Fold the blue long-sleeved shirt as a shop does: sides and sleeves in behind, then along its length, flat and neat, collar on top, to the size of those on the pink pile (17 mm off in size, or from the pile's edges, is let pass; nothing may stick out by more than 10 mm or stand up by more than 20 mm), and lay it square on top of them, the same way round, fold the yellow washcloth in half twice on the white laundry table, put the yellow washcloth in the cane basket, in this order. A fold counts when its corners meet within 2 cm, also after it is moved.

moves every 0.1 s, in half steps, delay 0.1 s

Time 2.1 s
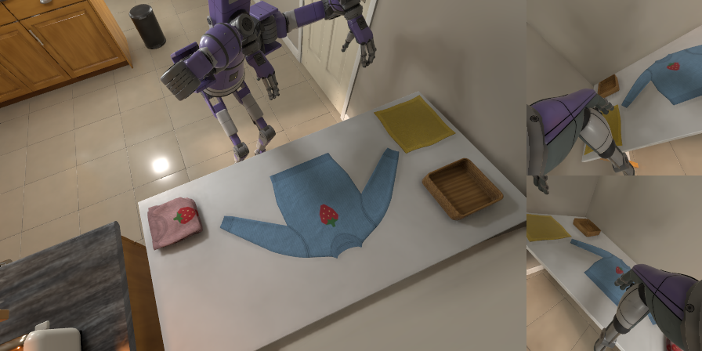C562 R484683449500600500559500420096t515488623i521606624m504606625r487607622e419638412 L570676475499600500440500580096t515512623i521394624m504394625r487393622e559672555

hold
B502502498
B508505492
B516511484
B524516476
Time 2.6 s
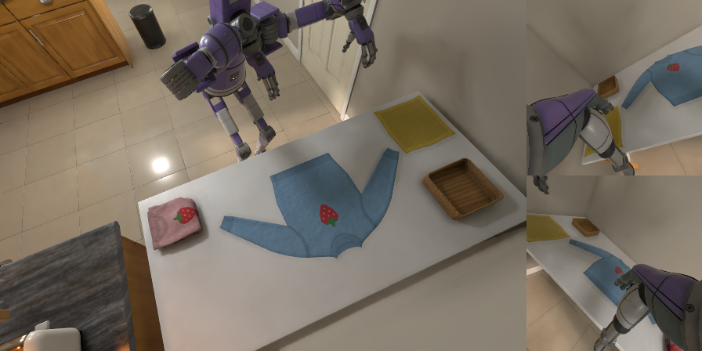C562 R486682446500600500557500418096t515488623i521606624m504606625r487607622e420638411 L573676468500600499443500582096t515512623i521394624m504394625r487393622e563672550

B531521469
B537525463
B542528457
B546530453
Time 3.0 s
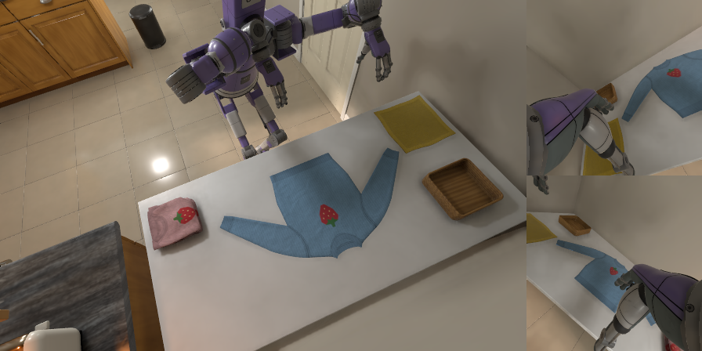C562 R495682435500600500548500412096t515488623i521606624m504606625r487607622e426638407 L584676448500600500451500587096t515512623i521394624m504394625r487393622e583672529

B549531450
B551533449
B553534447
B551533449
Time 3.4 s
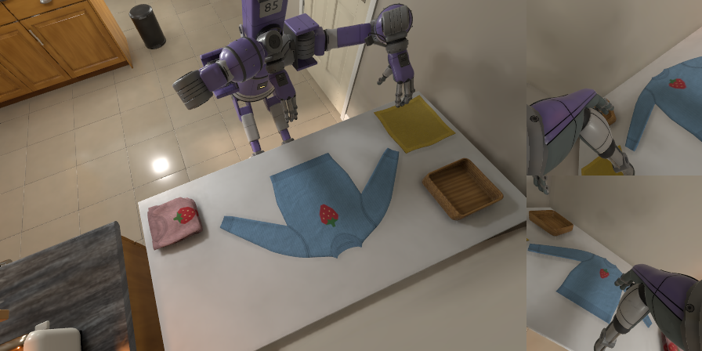C562 R506683413500600500532500405096t515488623i521606624m504606625r487607622e432638399 L596676411499600500467500595096t515512623i521394624m504394625r487393622e607672495

B549531451
B543528456
B540526459
B534523465
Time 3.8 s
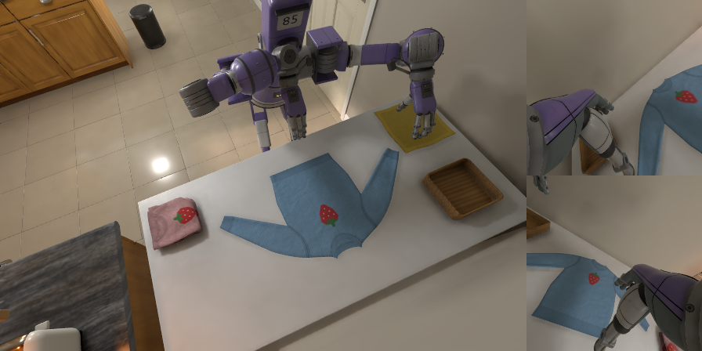C562 R512683396500600500519500402096t515488623i521606624m504606625r487607622e437638391 L601677381499600500480500598096t515512623i521394624m504394625r487393622e624672462

B527518472
B520514479
B512508487
B505503495
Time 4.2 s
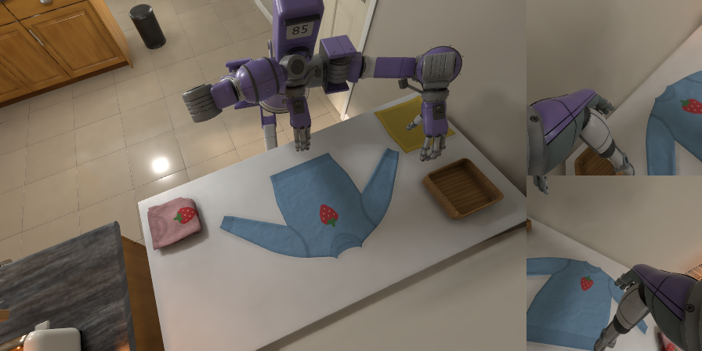C562 R514683388500600500513500401096t515488623i521606624m504606625r487607622e439638388 L602677369499600500486500599096t515512623i521394624m504394625r487393622e630672445

hold
hold
hold
hold
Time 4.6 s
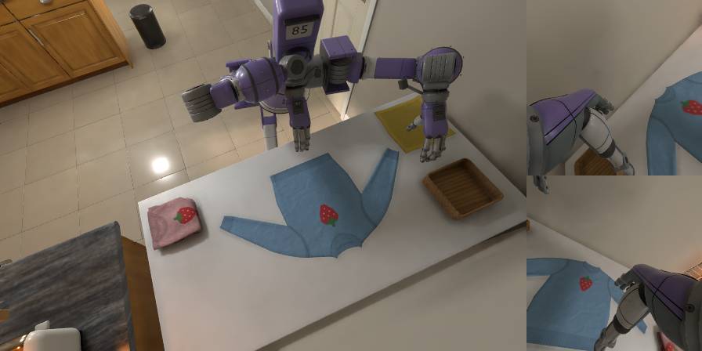C562 R513683389500600500513500401096t515488623i521606624m504606625r487607622e439638388 L602676369499600500486500599096t515512623i521394624m504394625r487393622e630672445

R480508490501504502500t500501500r500499500 L488504484500506500500t500499500r500501500
R457516483505508504500t500502501i500498501m500498500r500498500 L474506472500510500500t500494502i500503501m500502500r500503500
R443522478506510505500t500506502i500496501 L465510464500514500500t500498501i500502501r500502500
R442522476506510505500t500502501i500498501m500498500r500498500 L465510461500514500500t500492502i500503501r500503500
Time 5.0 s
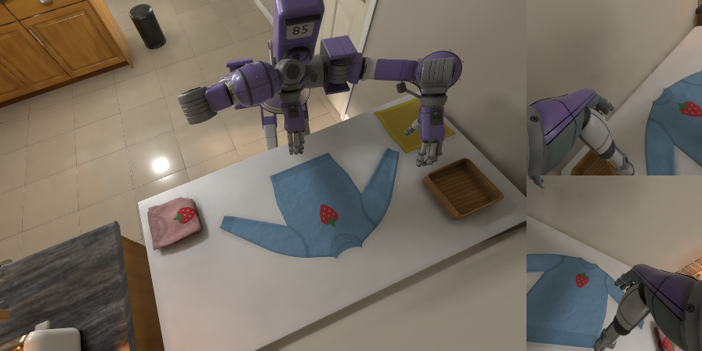C562 R505686386498600503508503400096t515490624i521603625m504605625r488605622e432641388 L597678364499600500493500600096t515509624i521396625m504395625r488396622e628673440

R439522476505512506500i500499500m500498500 L467512460500516500500t499500500m500503500
R435524477505512506500t500501500i500499500m500497500r500498500 L463514458500516500500t500499500i500501500r500502500
R429524476506512505500t500504501i500497501m500499500r500498500e441528522 L460516457500518500500t500498500m500501500r500502500
R426524476506514505500t500510502i500494501m500498500r500497500e439528526 L459516456499518498500t500487502i500505501m500503500r500503500
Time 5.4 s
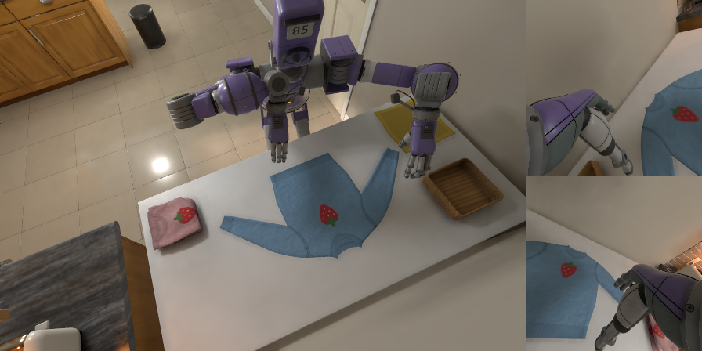C562 R491691381494600508499508400094t515493625i521601625m504602625r488603622e419648391 L589681355499600501505500600092t515506625i521401626m504398625r488398622e625673431

R426522476508514507500t500501500i500499500m500499500e441530528 L457520457499518498500t500499500i500500499m500504500r500503500
R425522477508514507500t500507501i500496501m500497500r500497500 L456522456500518500500t500500499m500505500r500504500
R420522478506514508500t500497499i500501499 L456522456498520501500i500495498
R417522477506514508500t500502500i500498500r500497500 L453522455498520501500t500499499i500495498m500504500r500504500
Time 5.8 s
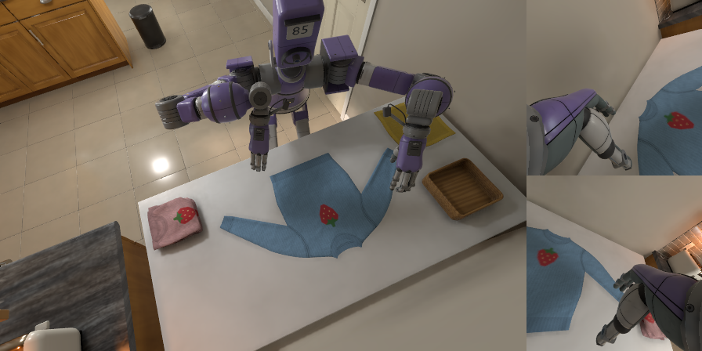C562 R472696375490598515487514402085t515498625i521597626m504600625r488599622e407656397 L578686344500600500522500598083t515503624i521406627m504403625r488402622e620675422

R417520477508516507500t500514501i500492501m500495500 L452526456500520500500i500495498
R415518477508516507500t500501499i500498499r500497500 L453528458500520500500t500497500i500498498m500504500r500503500e473506465
R416516479508518507500t500504500i500497500m500498500 L453526461500520500500t500490501i500496499e475504467
R414516480509520506500t500511500i500493500m500495500r500497500e464528542 L453528461500520500500t500497500i501494498r500502500
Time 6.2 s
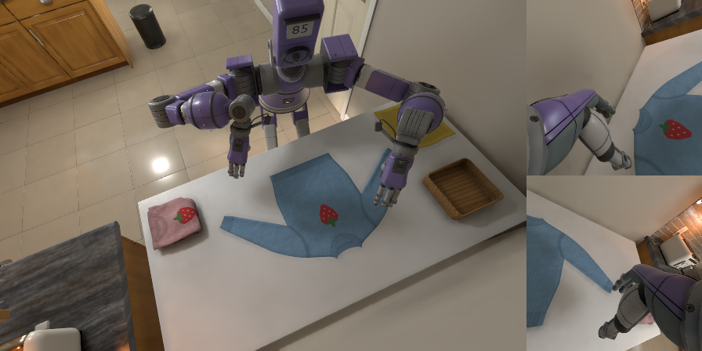C562 R456700371489597521475518405076t515503625i521593626m504596625r488596622e396663406 L569691336500600501535500594078t515499625i520404627m504406625r488406621e614676413

R413514481508522504500t500496499i500501500m500499500e467526543 L453530461500520500500i501500499m500502500r500502500
R414510483507524502500t500505500i500496500m500497500r500497500e472518542 L451526462497520500500t500502499i500506499m500503500r500503500
R413516488510524503500t500492499i500503499m500498500 L452536464498520501500t500498500i500502500m500501500
R414512490510522503500t500503500i500498500m500497500r500497500 L453534465498520501500t501485500i500504501m500504500r500503500
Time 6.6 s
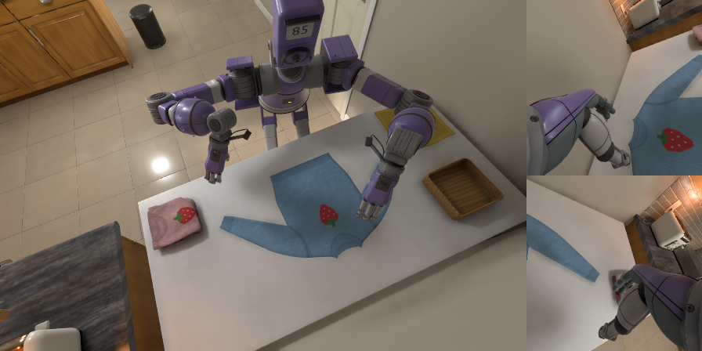C562 R436703368491595530458524412069t515507625i521590626m504593625r488593622e389669416 L558698327500600500549500587075t515497624i521406625m504409625r488408621e607679405

R416512491508522504500t500496499i500501499 L455536467500520500500t500499500i500503500m500502500
R415512494508522504500t500504500i500497500m500498500r500497500 L457536467500520500500t500501500i500503500m500503500r500502500
R416510496507522502500t501516499i500490500m500494500 L459536469500518500500i500501499m500501500
R419508499507522502500t500499500i500499500m500499500r500497500 L458536472498516501500t500501500i500503500m500502500r500502500
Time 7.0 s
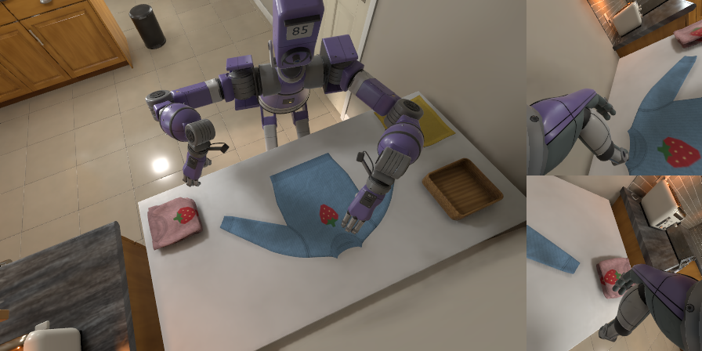C562 R415705367496592538442529424057t516514625i521584626m504588625r488590622e386673423 L547707319500600501563500578069t515494624i521408626m504412625r488411621e598682398

R422508499507520502500t500505500i500495500m500496500 L459538473498516501500
R424506500507520502500t499492500i500503500m500499500r500497500 L462538473500518500500t500499500i500504500m500502500r500502500
R427506500507518502500t500496499 L465536477499516498500i500499500m500501500
R430506501507516502500t500497499i500501500m500499500r500498500e497498512 L466534478499514498500t500492500i500503500m500502500r500502500
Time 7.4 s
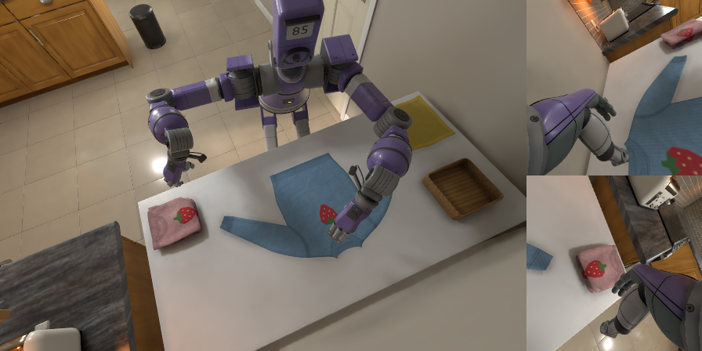C562 R401707367501590543433533434062t515509625i521586626m504587625r488587622e384675427 L540714314500600500571500570066t515493624i521412626m504413625r488413621e589685393

R438504502507516502500 L468532481500514500500t500499500i500501500m500501500
R444502502507514502500 L472528483500512500500t500495500i500503500m500502500
R467502503504508502500 L483520491500506500500t500503500i500502500m499500500
R488500501
